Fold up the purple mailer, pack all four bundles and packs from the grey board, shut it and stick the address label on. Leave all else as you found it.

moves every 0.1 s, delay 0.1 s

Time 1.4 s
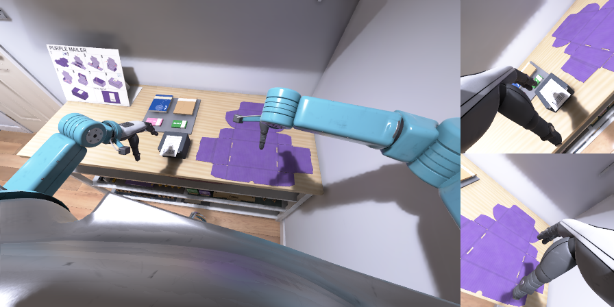C557 R530606342500600500528500596096t515488623i521606624m504606625e589553286 L424625342500600500472500404096t515512623i521394624m504394625e388584253 E517558

hold
B497503506
B490510521
B482518538
B478522547
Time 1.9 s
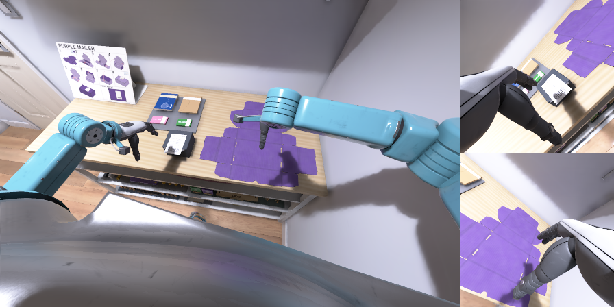C557 R529606342500600500528500596096t515488623i521606624m504606625e588553285 L424625341500600500472500404096t515512623i521394624m504394625e387584252 E517558

B479521544
B485515532
hold
hold
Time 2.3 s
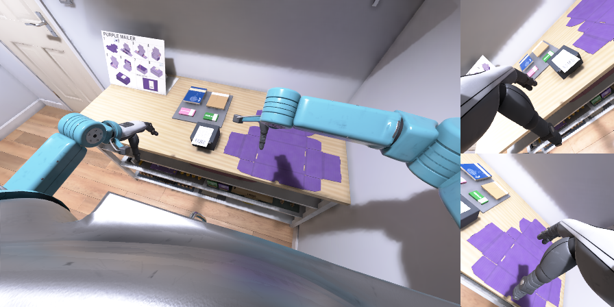C557 R530606342501600500528500596096t515488623i521606624m504606625e590553286 L424625342500600500472500404096t515512623i521394624m504394625e389584253 E517558

hold
hold
hold
hold
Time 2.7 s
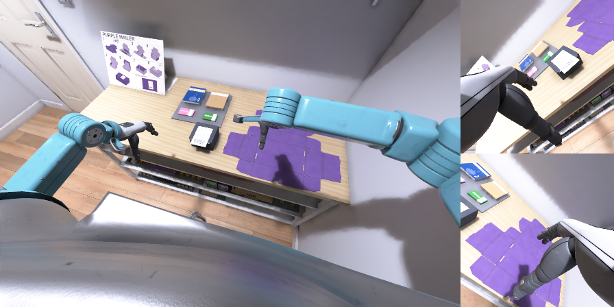C557 R530606342500600500528500596096t515488623i521606624m504606625e589553286 L424625342500600500472500404096t515512623i521394624m504394625e388584253 E517558

hold
hold
R500499501
R499497503
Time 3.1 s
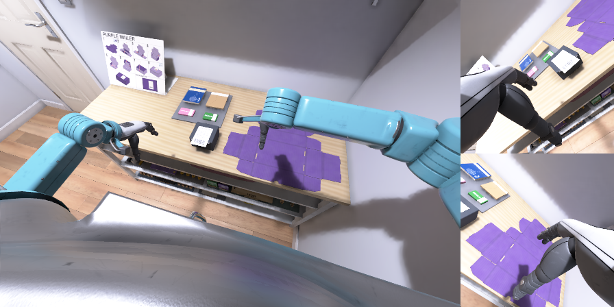C557 R530606342500600500528500596096t515488623i521606624m504606625e589553286 L424625342500600500472500404096t515512623i521394624m504394625e388584253 E517558

R499493509501499501500e500503499
R500488515502497502500e500506498
R502484520503497503500e500508497
R506480525504497503500e500509497
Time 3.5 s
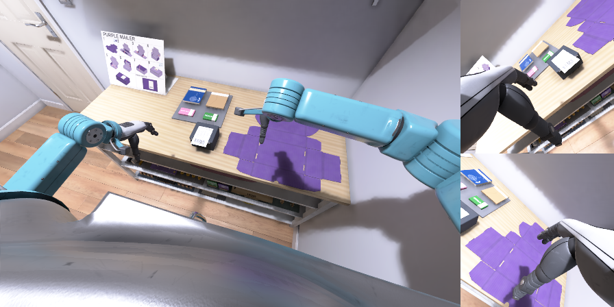C557 R530601348497600502525498597096t515488623i521606624m504606625e589555285 L424625342500600500472500404096t515512623i521394624m504394625e388584253 E517558

R510478530505497503500e499510497
R517477533505497503500e499512496
R526476534505497503500e500513495
R536479534505498502500e500515494
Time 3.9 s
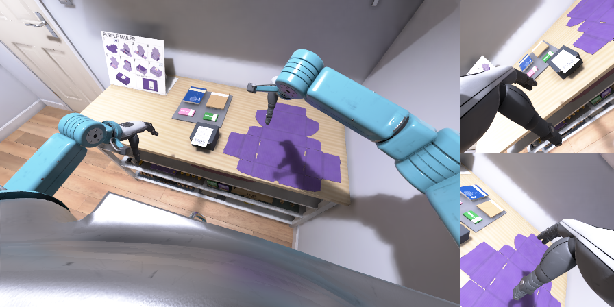C557 R537591361492599508521493598096t515488623i521606624m504606625e588559284 L424625342500600500472500404096t515512623i521394624m504394625e388584253 E517558

R546484532505500501500e500516493
R555492528504501500500e500516493
R563500523503501498500e501517491
R569510517501501498500e501517490
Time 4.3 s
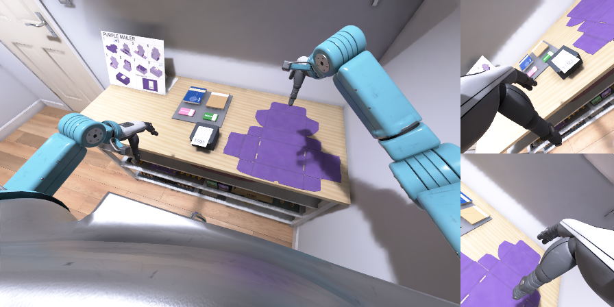C557 R559587374492599513521489597096t515488623i521606624m504606625e588566281 L424625342500600500472500404096t515512623i521394624m504394625e388584253 E517558

R572520509499502497500e501517490
R572529501498502497500e501518489
R569536493497502497500e501517488
R564541486495502497500e501516488
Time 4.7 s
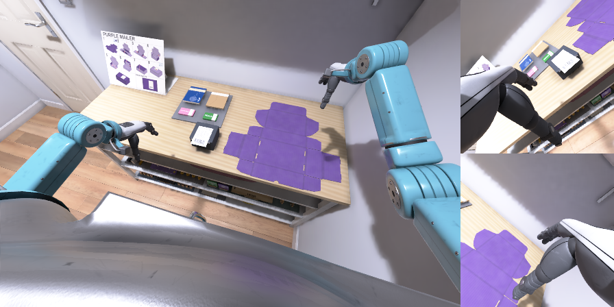C557 R589598375495599510523491597096t515488623i521606624m504606625e589572277 L424625342500600500472500404096t515512623i521394624m504394625e388584253 E517558

R556544481494501497500e500515489
R548544478494501498500e500514490
R540541477494500498500e500511490
R531537477495500498500e500510491
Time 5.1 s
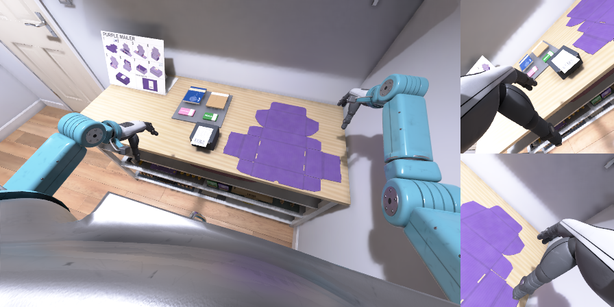C557 R611617366497600501524499597096t515488623i521606624m504606625e589578272 L424625342500600500472500404096t515512623i521394624m504394625e388584253 E517558

R523531480496500499500e499509493
R516524484496500499500e499506495
R509515490e500504497
R504507496e500502498
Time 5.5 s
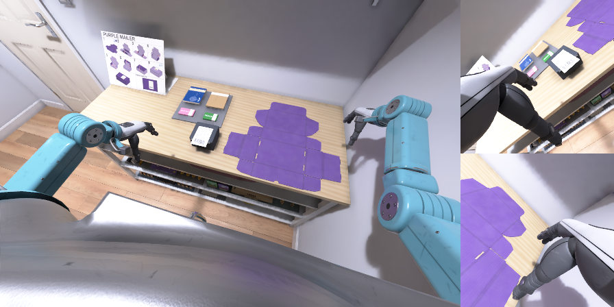C557 R618627359498600496523504597096t515488623i521606624m504606625e589581270 L424625342500600500472500404096t515512623i521394624m504394625e388584253 E517558

R502502499
hold
R500499500
hold
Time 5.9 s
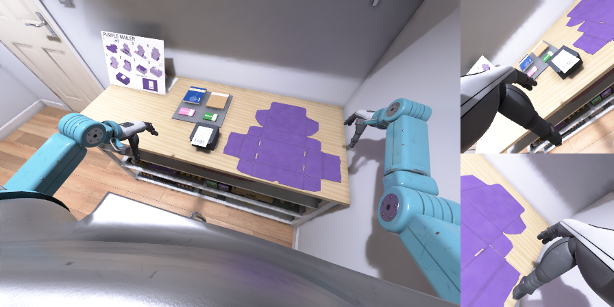C557 R619628358499600496523504597096t515488623i521606624m504606625e589581270 L424625342500600500472500404096t515512623i521394624m504394625e388584253 E517558

L512500506
L531501516
L545501523499501500500
L549501525
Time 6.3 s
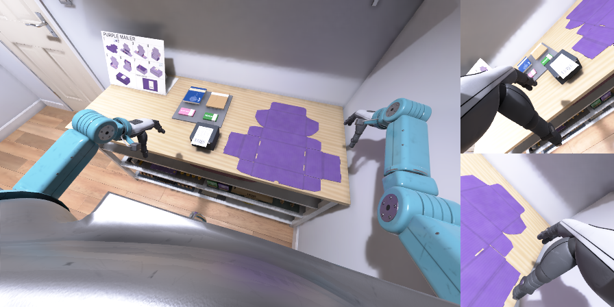C557 R619628358499600496523504597096t515488623i521606624m504606625e589581270 L435625347500600499471499404096t515512623i521394624m504394625e393588262 E517558

L548501525
L548501524500501500500
L548501524
L548501525500501500500
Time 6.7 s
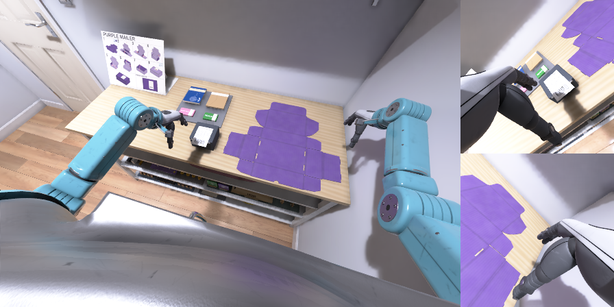C557 R618628358499600496523504597096t515488623i521606624m504606625e589581270 L456626358500600498470498404096t515512623i521394624m504394625e407594278 E517558

L548501525500501500500
L548501524500501500500
L548502524500501500500
L548502524500501500500
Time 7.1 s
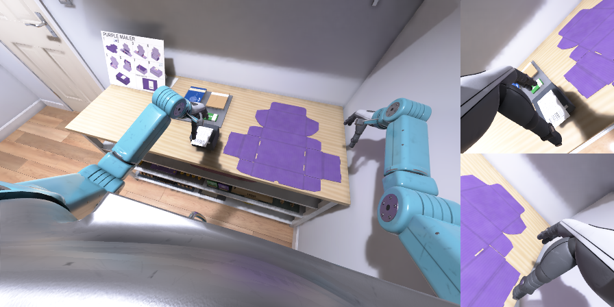C557 R618628358499600496523504597096t515488623i521606624m504606625e589581270 L476627368499600497469497405096t515512623i521394624m504394625e425595291 E517558

L548501524500501500500
L547501524500501500500
L548501524
L548501524500501500500e539477526
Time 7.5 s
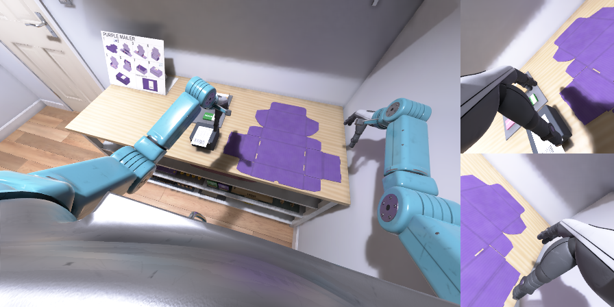C557 R618628358499600496523504597096t515488623i521606624m504606625e589581270 L496627379499600496468496405096t515512623i521394624m504394625e444591302 E517558

L548501525e540472526
L546502526500500499500
L535502518
L517500508
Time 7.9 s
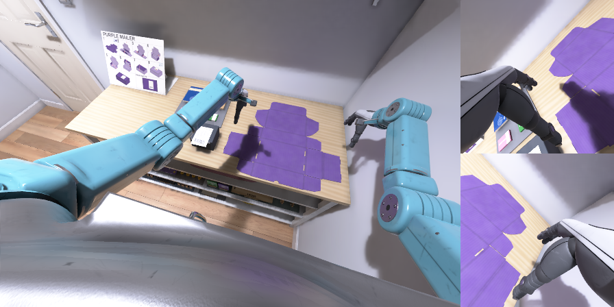C557 R618628358499600496523504597096t515488623i521606624m504606625e589581270 L515627388498600496467495406096t515512623i521394624m504394625e461578311 E517558

hold
hold
hold
hold
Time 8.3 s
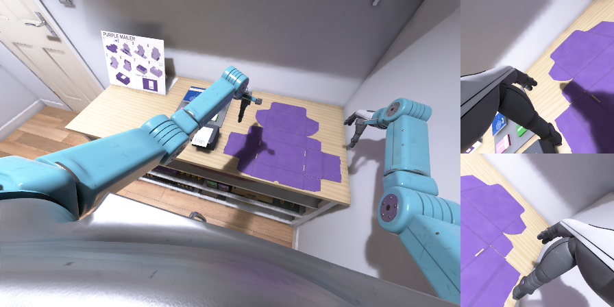C557 R619628358499600496523504597096t515488623i521606624m504606625e589581270 L516627389499600496467496406096t515512623i521394624m504394625e462578311 E517558

hold
L500501500
hold
hold
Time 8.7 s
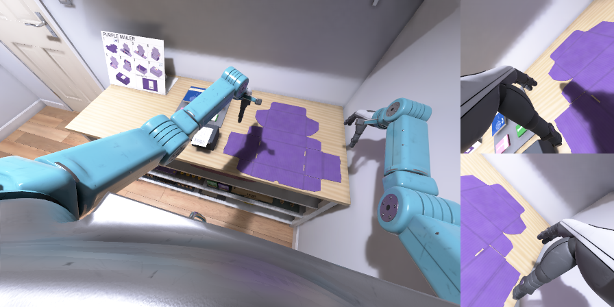C557 R618628358499600496523504597096t515488623i521606624m504606625e589581270 L516628389499600496467496406096t515512623i521394624m504394625e462578311 E517558

hold
R500502500 L500502500
R500507500e501506501 L500507500e502508499
R500514500e501515501 L500514500e503517499
R500521500e502521500 L500521500e503524499
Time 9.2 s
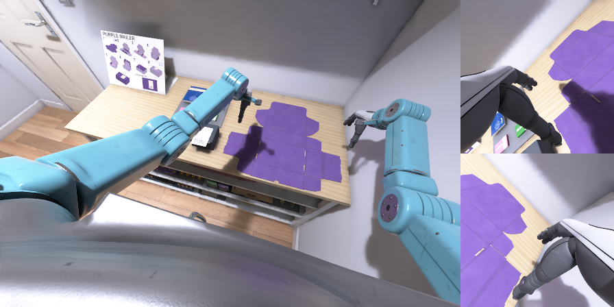C557 R618628358499600496523504597096t515488623i521606624m504606625e589581270 L516628388499600496467496406096t515512623i521394624m504394625e463578311 E517558

R500525500e502522500 L500526500e503524499
R500524500e501521500 L500524500500501500500e502523499
R500521500e501521501 L500521500e502522500
R500519500e502521501 L500518500e501522501
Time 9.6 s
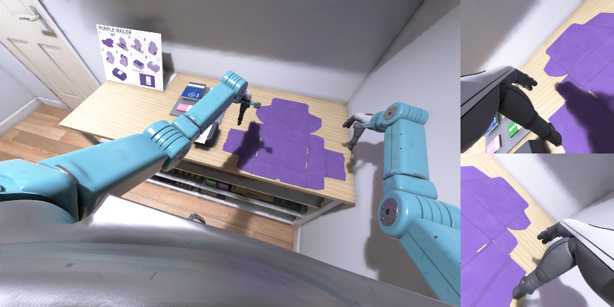C557 R618630357499600496523504597096t515488623i521606624m504606625e589582268 L515630387499600496467496406096t515512623i521394624m504394625e463580309 E517558

R500518500499500500500e502521501 L500518500e500523501
R500519500e502523501 L500519500e501524501
R500520500e502524500 L500521500e501525500
R500521500e501525499 L500521500e501525500
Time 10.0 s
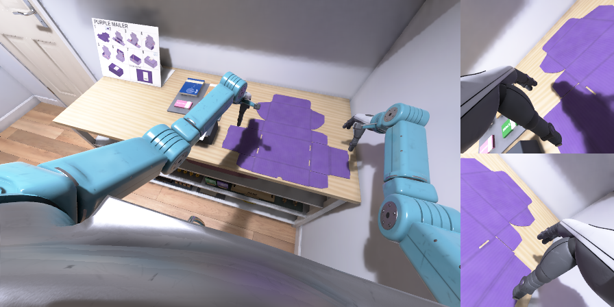C557 R617630355499600495523505597096t515488623i521606624m504606625e589583266 L515630385499600496467496406096t515512623i521394624m504394625e463582307 E517558

R500521500e501525500 L500520500e501524501
R500520500e502525500 L500520500e501524501
R500520500e502525499 L500520500e501525501
R500520500e502525499 L500520500e501525500
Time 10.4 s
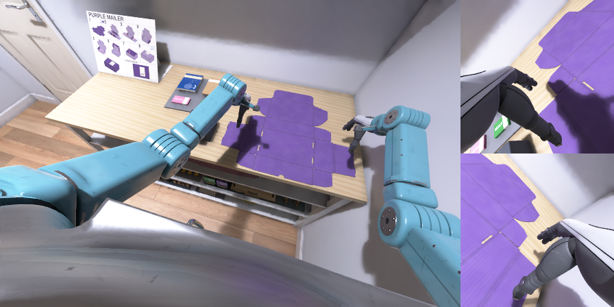C557 R617630353499600495523505597096t515488623i521606624m504606625e589585264 L514630383499600496467496406096t515512623i521394624m504394625e462584305 E517558

R500520500e502525500 L500519500e501525500
R500517500e503524500 L500518499e501525501
R500512500e504524499 L500513500e501525501
R500505500501500500500e503515499 Le502515500
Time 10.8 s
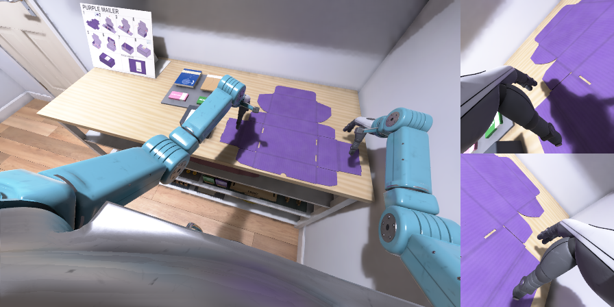C557 R616628350499600495523505597096t515488623i521606624m504606625e590587261 L513628381499600496466496406096t515512623i521394624m504394625e462586302 E517558

hold
hold
hold
hold
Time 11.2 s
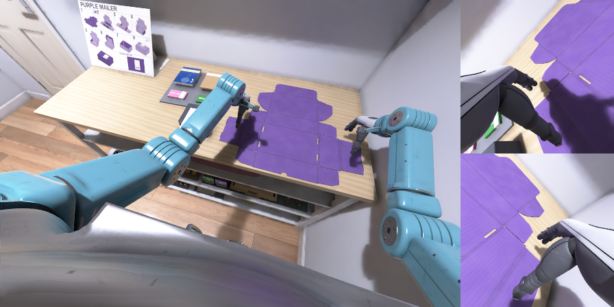C557 R616627350499600496523504597096t515488623i521606624m504606625e590587261 L513627381499600496467496406096t515512623i521394624m504394625e462586302 E517558

hold
E488492
E465476
E442460
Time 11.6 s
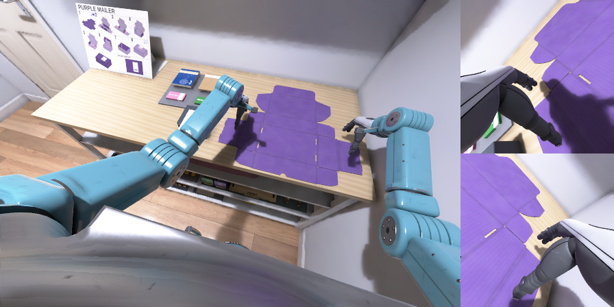C555 R610628355499600496519504598096t515488623i521606624m504606625e589587265 L506628380499600496471496404096t515512623i521394624m504394625e459587299 E514556

E435455
E451465
hold
hold
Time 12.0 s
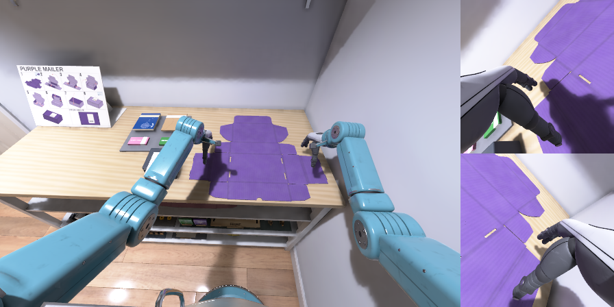C546 R580631374500600496496504600096t515488623i521606624m504606625e579590281 L473631375500600496494496400096t515512623i521394624m504394625e445589285 E501546

hold
hold
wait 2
R500520504500499500500 L500520503
R500537507499499500500 L500536505500499501500
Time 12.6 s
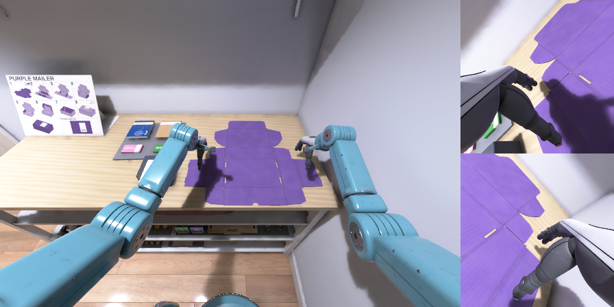C545 R578632375500600496495504600096t515488623i521606624m504606625e578590282 L471632375500600496495496400096t515512623i521394624m504394625e445589285 E500546

R500530505 L500529503
R500511502 L500510501500500500500
hold
L500500500
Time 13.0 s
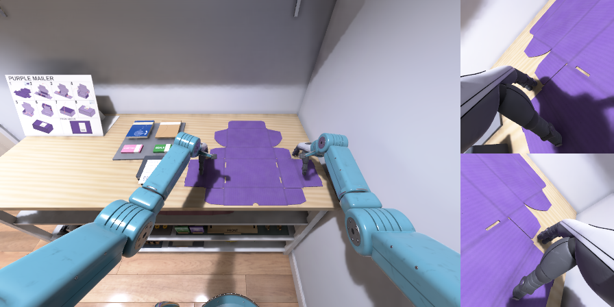C545 R578641377500600495494505600096t515488623i521606624m504606625e577589284 L471641376500600495495495400096t515512623i521394624m504394625e446589285 E500546

hold
R500500500
hold
R500502500 L500503500
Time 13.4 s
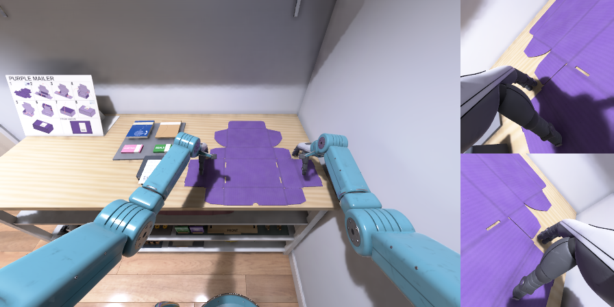C545 R578641376500600495494505600096t515488623i521606624m504606625e577589283 L471641376500600496495496400096t515512623i521394624m504394625e446589285 E500546

R500505500 L501505500
R500506501 L501506500
R500506500 L500506500
R500500500 L500500500
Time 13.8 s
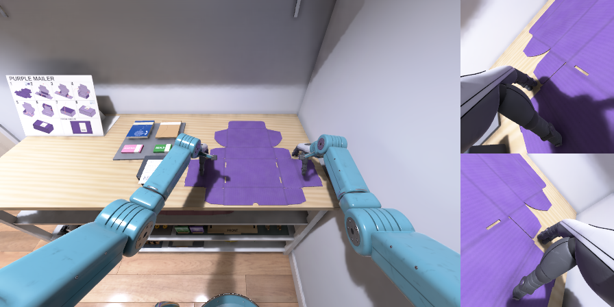C545 R578643377500600496494504600096t515488623i521606624m504606625e577589284 L471643377500600497495497400096t515512623i521394624m504394625e446589286 E500546

hold
hold
hold
hold
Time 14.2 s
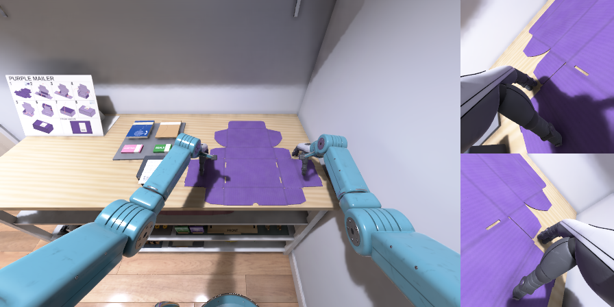C545 R578642377500600495494505600096t515488623i521606624m504607625e577589284 L471642376500600496495496400096t515512623i521394624m504394625e446589285 E500546

hold
L500501500
R501503499 L500503500
R501506499 L500505500
R500508499 L499507499
R500501501500500500500 L500501501500500500500
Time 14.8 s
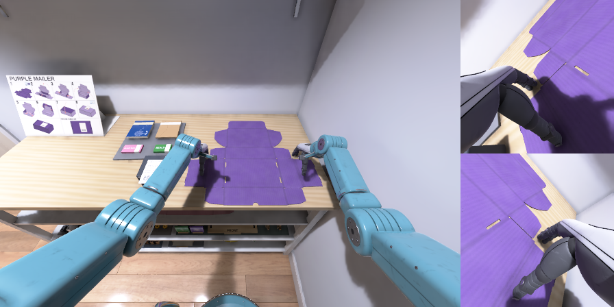C545 R578643377500600497494503600096t515488623i521606624m504607625e577589284 L471643377500600497495497400096t515512623i521394624m504394625e447589286 E500546

R500500500 L500500500499500500500
hold
hold
hold
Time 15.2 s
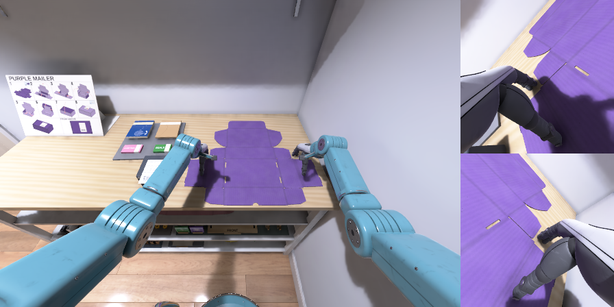C545 R578642377500600496494504600096t515488623i521606624m504607625e577589283 L471642376500600496495496400096t515512623i521394624m504393625e446589285 E500546

hold
R497502495499501500500 L502502496498500500500
R494502489 L502502490e494506495
R491502474m500498501 L497502475m500501501e477518483
R489502460 L491502460m500502501e461524473
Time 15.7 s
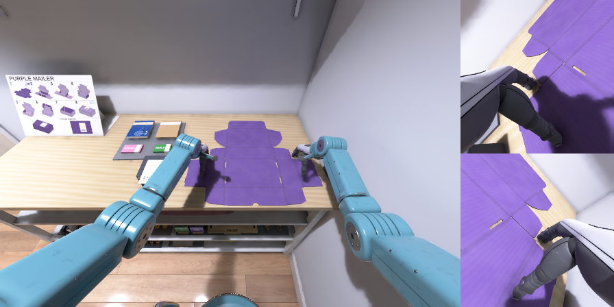C545 R577642374500600496495504600096t515488623i521606624m504608625e577594278 L471642373500600496495495400096t515512623i521394624m504392625e442592282 E500546

R488502451498500501500m500497501 L489502451m500503501e454521469
R488502450m500496501 L489502449e460518467
R488502451 L489502450m500503501e469517465
R488502450 L489502450m500503501e474515463
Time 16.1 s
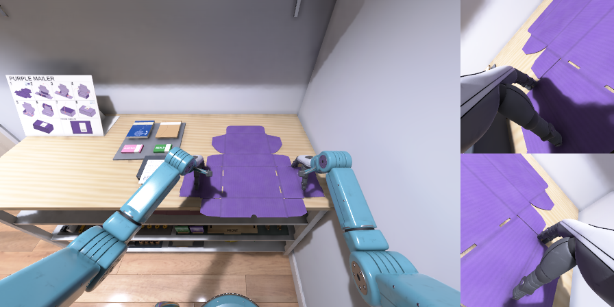C545 R572642354500600496495504600096t515488623i521606624m504608625e578605259 L467642354500600496495496400096t515512623i521394624m504392625e426601268 E500546

R488502450m501496501 L488502451m500504500
R489502454 L489502454
R493502470498500500500 L493502470
hold
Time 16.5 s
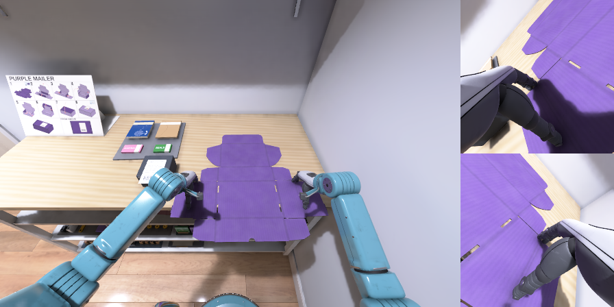C545 R568642335500600496495503600096t515488623i521606624m504607625e578610243 L463642335500600496495496400096t515512623i521394624m504394625e418605254 E500546

hold
Rm500496500
R498503498 L499502498
R493503495 L493502495
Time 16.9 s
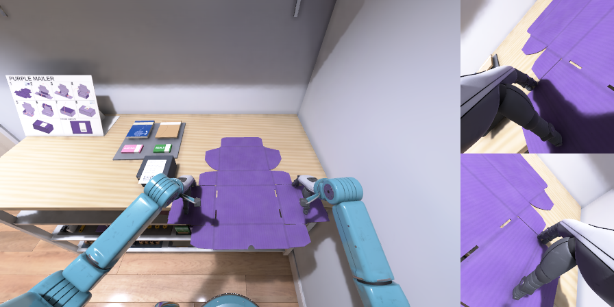C545 R567642334500600496495504600096t515488623i521606624m504606625e578610243 L463642334500600496495496400096t515512623i521394624m504395625e418605254 E500546

R486503491m501497501e500501494 L486502492m500501501
R479503492e502500497 L479502493m500501501
R475503496e498500501 L474502496
R472503499m502499501e496500505 L472503499
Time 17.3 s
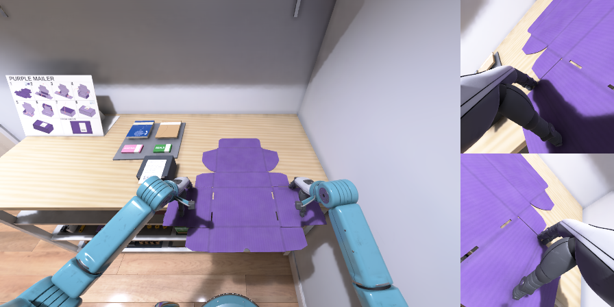C545 R561642332500600496495504600096t515488623i521606624m503605625e578610242 L456642331500600496495496400096t515512623i521394624m505394625e411604250 E500546

R472503499m502500501e498500506 L474503500
R482503500e500499505 L483503499m499501501
hold
Rm502500501 Lm498501501
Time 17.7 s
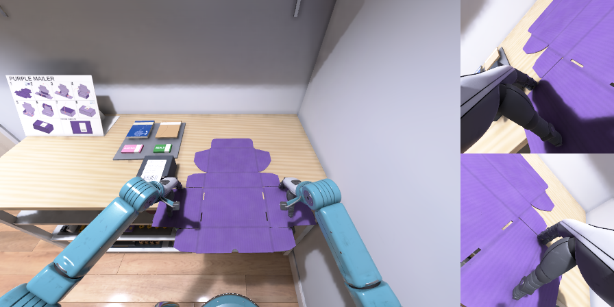C545 R553642332500600496495504600096t515488623i521606624m504605625e577610243 L448643331500600496495496400096t515512623i521394624m505393625e407602248 E500546

R498504499 L498503500
R499501500498498500500t500502501i500498501m501498500 L499500501499500500500t500498501i500503501m498504500
R503490504499493501500t500506502i500496501 L504489502499505500500t500494502i500504501m499503500
R507479509499487501500t500514503i500491502m500495500 L510476501500510500500t500485504i500510503m500506501
